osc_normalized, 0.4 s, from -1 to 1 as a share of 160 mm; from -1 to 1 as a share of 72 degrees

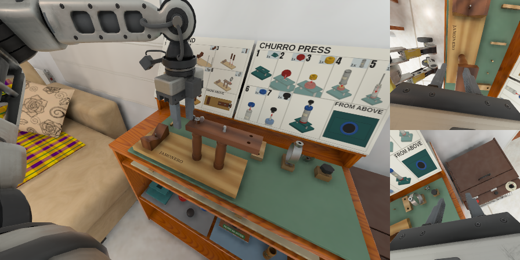R 434 -317 260, 51 -14 -85, -26 -97 0, 50. L 388 205 208, 0 0 -100, 98 -18 0, 40. Base. Camera 117 38 425, 70 34 -62, 44 -90 0

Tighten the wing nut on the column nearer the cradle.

[0.000, 0.000, 0.000, 0.000, 0.000, 0.000, 0.10, 0.150, -0.128, -0.006, 0.001, -0.001, 0.084, 0.28, 0.000, 0.000, 0.000]
